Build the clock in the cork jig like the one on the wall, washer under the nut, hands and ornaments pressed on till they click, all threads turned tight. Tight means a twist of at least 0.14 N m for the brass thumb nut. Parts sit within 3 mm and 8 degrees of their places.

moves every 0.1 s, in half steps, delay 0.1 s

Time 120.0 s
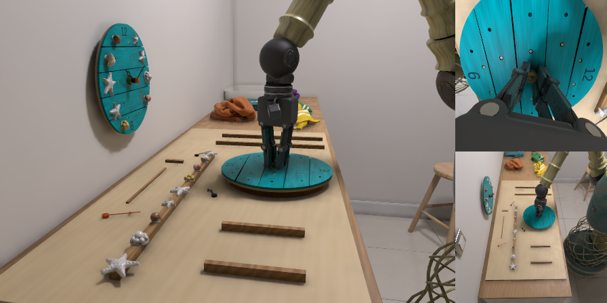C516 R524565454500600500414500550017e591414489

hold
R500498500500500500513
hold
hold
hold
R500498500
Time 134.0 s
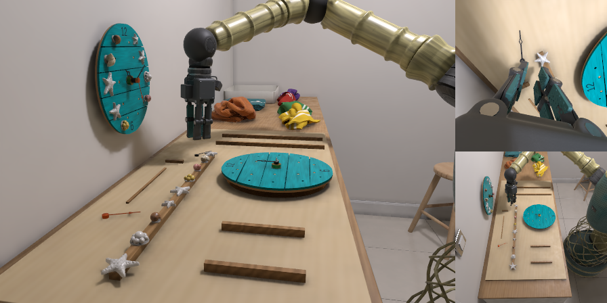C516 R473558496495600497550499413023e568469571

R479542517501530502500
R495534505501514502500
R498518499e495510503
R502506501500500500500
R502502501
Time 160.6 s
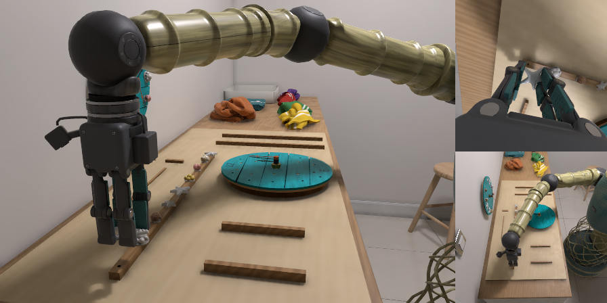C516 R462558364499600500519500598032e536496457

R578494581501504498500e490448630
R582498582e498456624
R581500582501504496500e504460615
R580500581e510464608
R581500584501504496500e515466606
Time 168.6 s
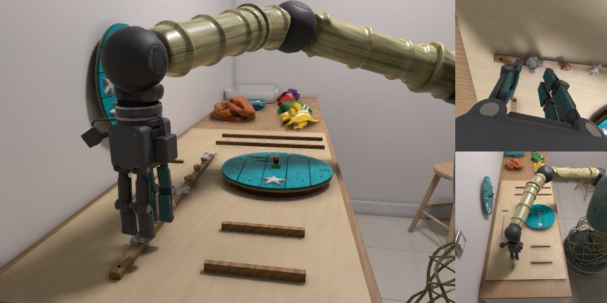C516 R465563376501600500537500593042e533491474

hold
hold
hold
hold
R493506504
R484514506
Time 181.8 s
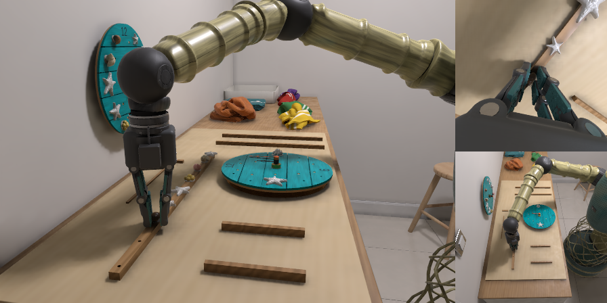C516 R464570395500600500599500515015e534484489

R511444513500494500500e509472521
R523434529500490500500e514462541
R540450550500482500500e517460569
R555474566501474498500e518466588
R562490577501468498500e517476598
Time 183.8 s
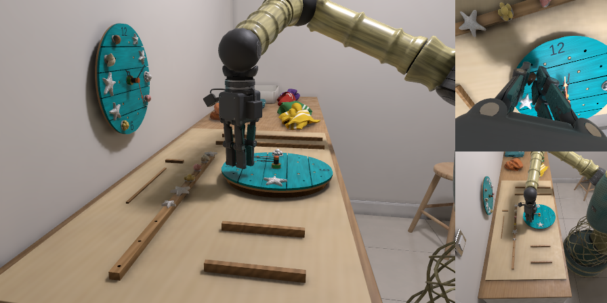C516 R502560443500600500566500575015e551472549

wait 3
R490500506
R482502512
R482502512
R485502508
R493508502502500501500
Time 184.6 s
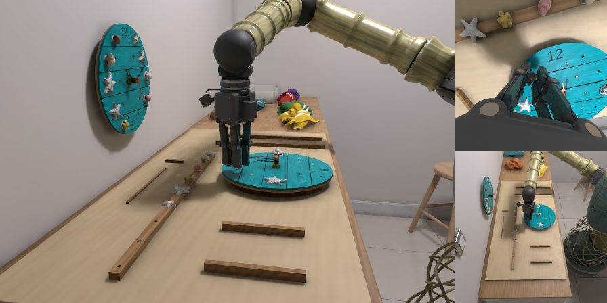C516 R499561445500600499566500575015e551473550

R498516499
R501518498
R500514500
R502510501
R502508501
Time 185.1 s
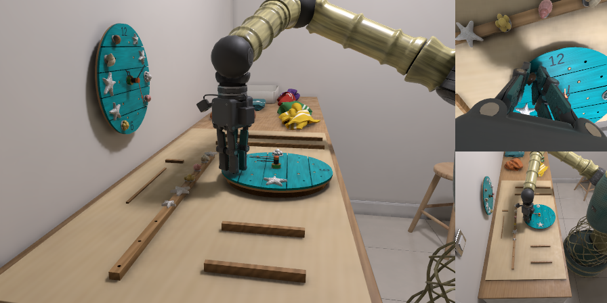C516 R498564445500600500566500575015e551474549

R501504498e497510503
Re498508501
hold
R500498500
hold
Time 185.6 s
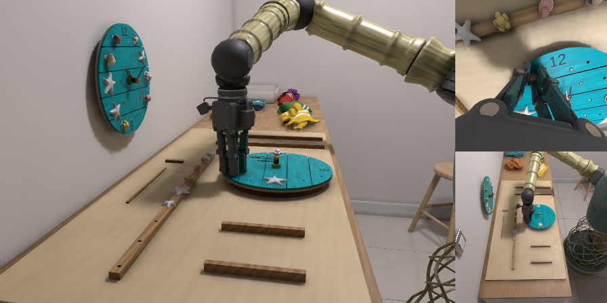C516 R498565445500600500566500575015e550475549

hold
R500502500
R500506500
R501508498
R501510498
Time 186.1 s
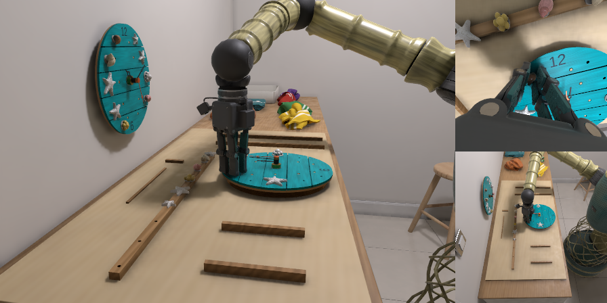C516 R498566445500600500566500575015e550475549

R500512500
R500516500
R500518500
R500518500
R500520500
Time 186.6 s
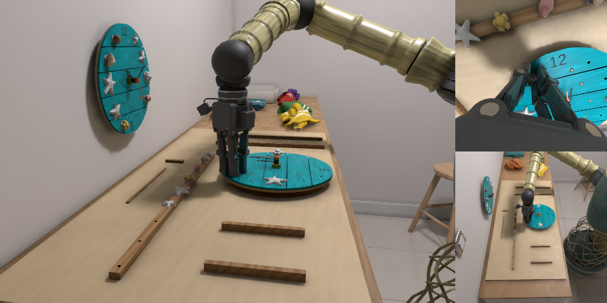C516 R498566445499600500566500575014e550475549

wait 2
R500522500
R502524501
R502526501
R500528500
hold
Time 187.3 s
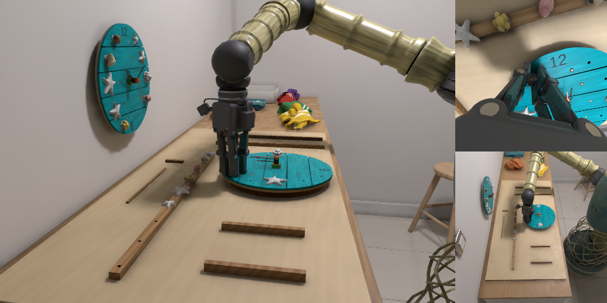C516 R498566445499600500566500575014e550475549

hold
R502514501
R501502502
R501500502
hold
R500500500
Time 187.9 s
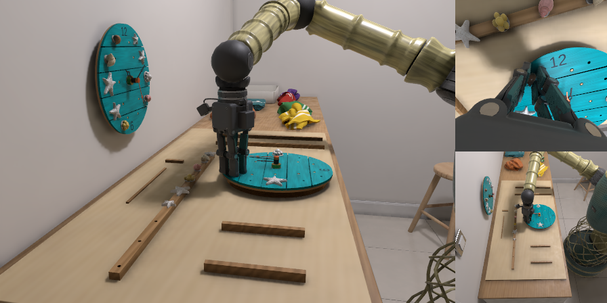C516 R498566445500600500566500575014e550475549

R500500500500500500520
hold
hold
hold
R501498498
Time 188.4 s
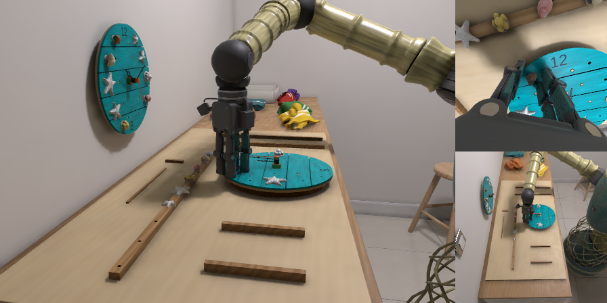C516 R498566446500600500567500575034e550474549

R501482498e501500502
R501464498
R497460497500498500500
R491464487500496500500
R473476464500486500500
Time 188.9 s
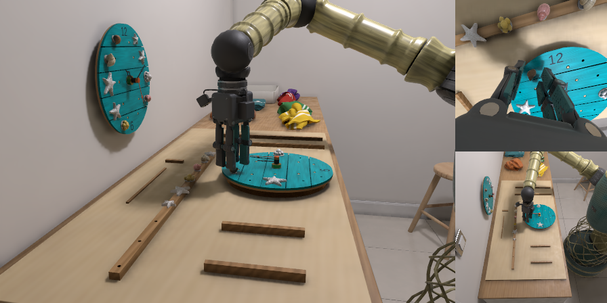C516 R498560445500600500566500575034e551473549

R455484442500474500500e468510442
R446492430501462498500e459520429
R443498427500456500500e459524423
R444500425499454502500e461526421
R444502425499454502500e465530422
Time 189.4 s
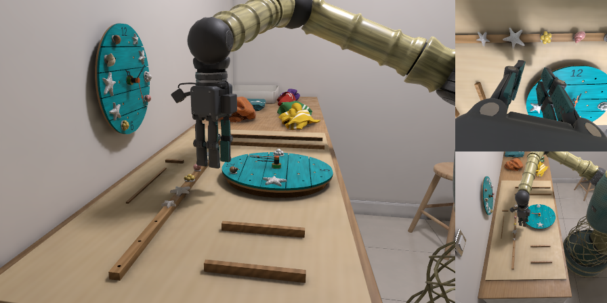C516 R488556433501600500548499588034e544475534

R443508427499456502500e467530421
R446514430499460502500e471530422
R460526448499472502500e476532442
R477536469499484502500
R489530489
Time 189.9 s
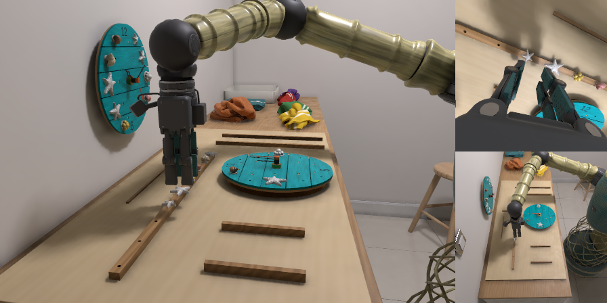C516 R473559413501600500509499600034e535484514

R497516497499498502500
hold
R502502501
hold
hold
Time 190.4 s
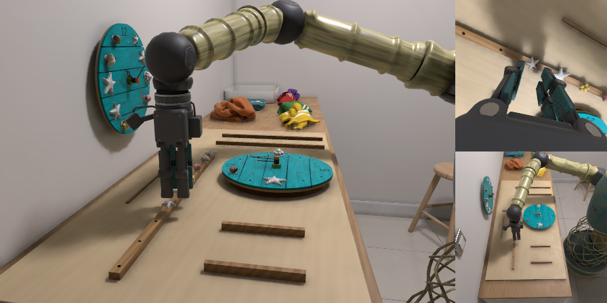C516 R471563411500600500506500600034e534486512

hold
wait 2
R490506499
R481514501
R477524500500498500500
R481528501
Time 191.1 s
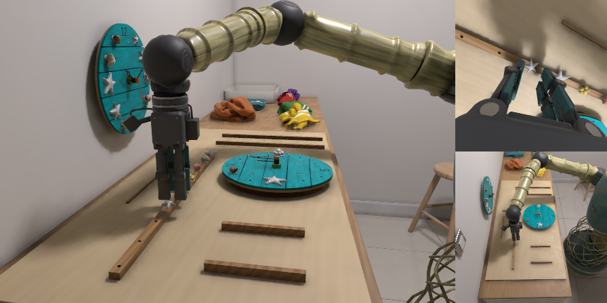C516 R469565411500600500506500600034e534487511

R492524500
R498514499
R500504500
hold
R500502500500500500475
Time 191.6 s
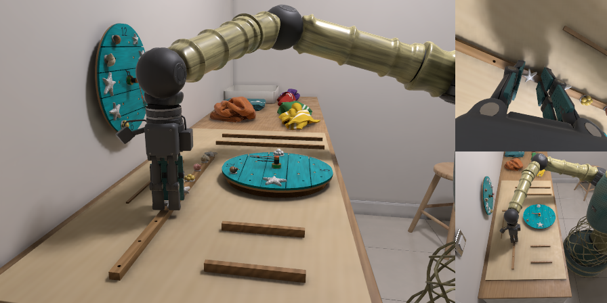C516 R467570411500600500505500600034e533489510

hold
hold
hold
hold
hold
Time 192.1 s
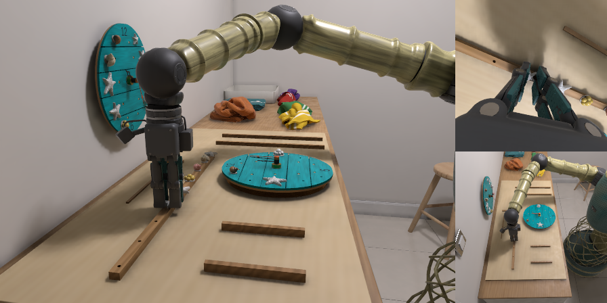C516 R467570411500600500505500600016e533490510

R500484500e501498502
R501466502500502500500e505488505
R508444515500516500500e512470518
R519434530500532500500e518456532
R529446547500550500500e524454550
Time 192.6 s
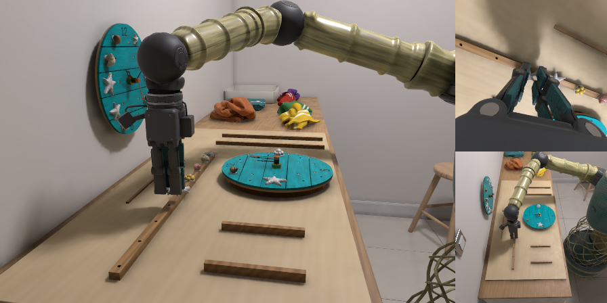C516 R468561414500600500513500599016e534487512

R538472560501564498500e527460561
R539492564501572498500e528466564
R537496564501578498500e530466560
R537498562501582498500e531466556
R538498558500582500500e532466552
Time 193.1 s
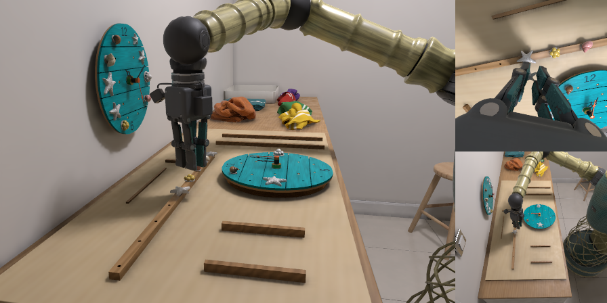C516 R477556429500600500570500572016e541476527

R536500557500582500500e533466548
R534500557501584498500e534466544
R534500557501582498500e535466540
R536500559501582498500e538466543
R536498559501580498500e540468544
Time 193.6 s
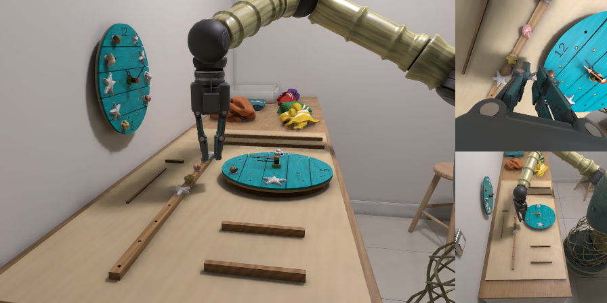C516 R487556445500600500600500503016e551466541

R537498562501578498500e542468544
R541502565502576499500e544470545
R541504565502568501500e545474547
R535514555500552500500
R525522540501534498500
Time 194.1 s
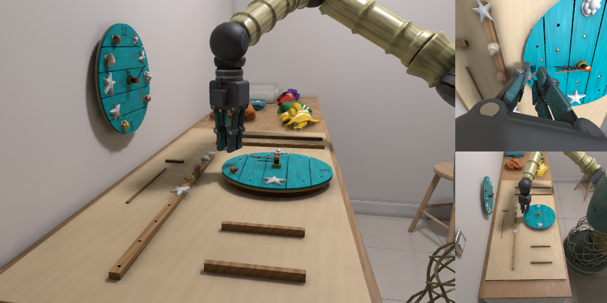C516 R497557462499600500580501440016e562458554

R513522520
R505514505
R502506501500500500500
hold
hold
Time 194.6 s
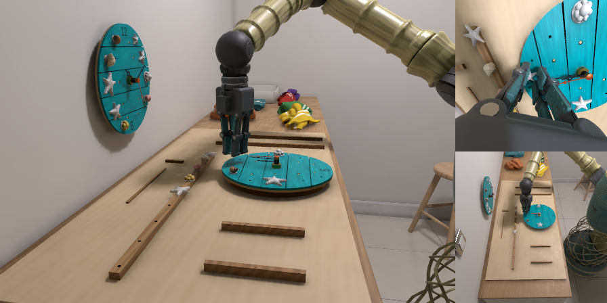C516 R500561466500600500573500432016e565458557

hold
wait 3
R510502511
R519502524
R520500524
R516502517
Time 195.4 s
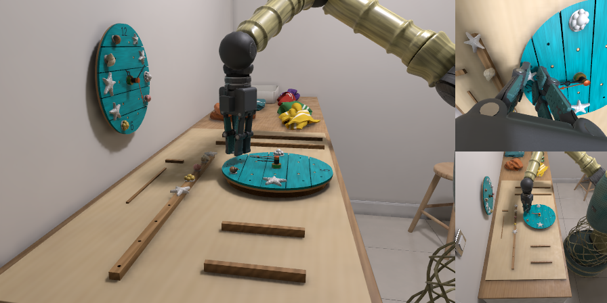C516 R502561470500600500573500432016e567458560

R508510508e502508509
R501514502e495510503
R500516500e494508498
R500514500e494506498
R500510500e496504499
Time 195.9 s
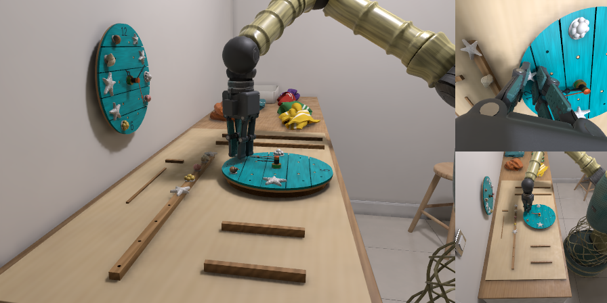C516 R503564471500600500573500432016e568459562

R500508500e496502499
Re498502499
hold
hold
hold
R501502498
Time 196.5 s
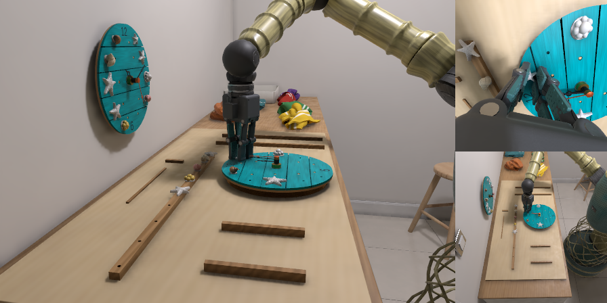C516 R503565471500600500573500432016e567460562

R501506498
R502506501
R502510501
R500512500
R500516500
R500520500
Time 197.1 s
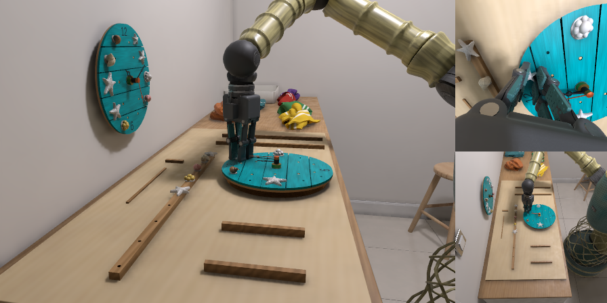C516 R504566471500600500573500432016e567459562

R500522500
hold
hold
R500524500
R500526500
R500528500
R502530501
R502530501501500498500
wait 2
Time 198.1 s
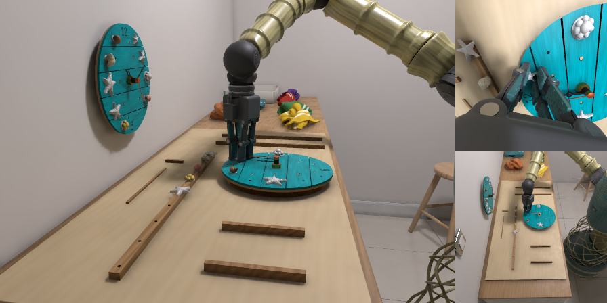C516 R503566471499600500573500432016e567459562

R500514500
R500502500501500498518e499504502
R500500500e499504502
Re498502501
hold
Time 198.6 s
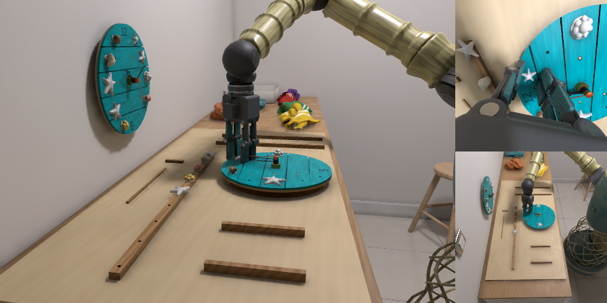C516 R503566471500600500573500432034e567460562

R501498498
R501490498
R501478498
R499468498
R492466492500504500503
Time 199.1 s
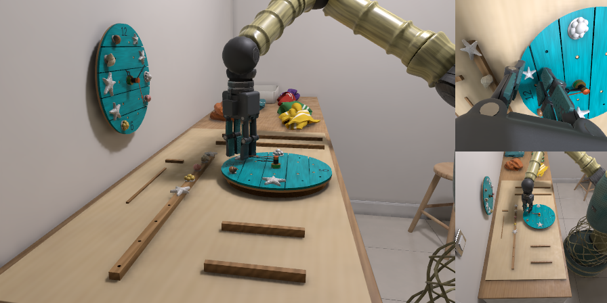C516 R503563471500600500573500432034e568459562

R471468467500514500500e487488470
R451472443500526500505e469486440
R438484429502538501500e458486416
R435496427502546501500e456490409
R437500427500552500500e457494408
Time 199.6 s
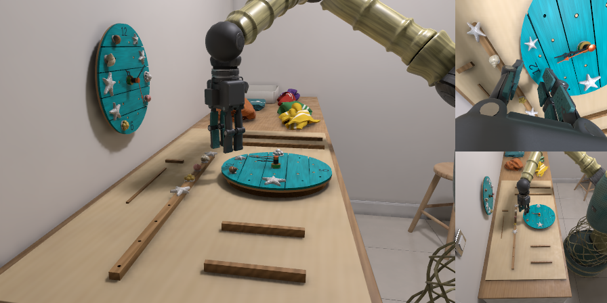C516 R493556459500600501556500417040e563455550

R436500429499554502505e460496409
R435502427499554502500
R435502427499552502500
R434504428499548502500
R438510430499542502500e466520412
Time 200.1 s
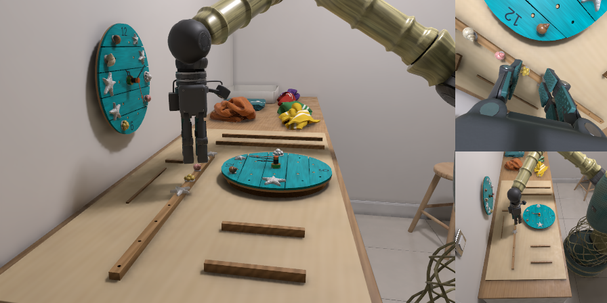C516 R475556439501600500511500401045e552455525

R451524445499532502500e471526432
R468538466499520502500e477526454
R485532486e487518480
R497518497e493510494
R500506500e499502502
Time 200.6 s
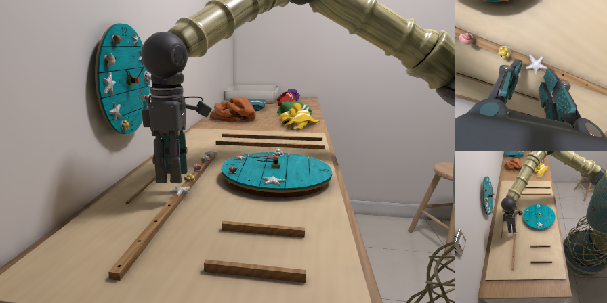C516 R466563429500600500490500400045e545460509

Re499500502
hold
hold
hold
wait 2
R511506499
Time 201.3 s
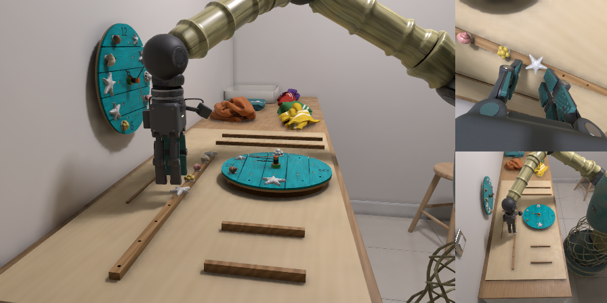C516 R466564429500600500490500400045e545461509

R521514499
R523524498
R519528497
R511524497
R504512501
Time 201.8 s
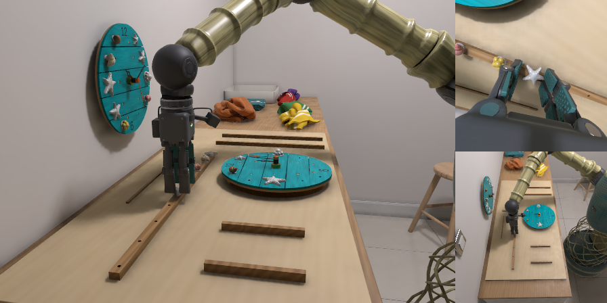C516 R471569429500600500490500400045e545460509

hold
R500500500
R501500498500500500473e498506501
Re498506501
R500500500
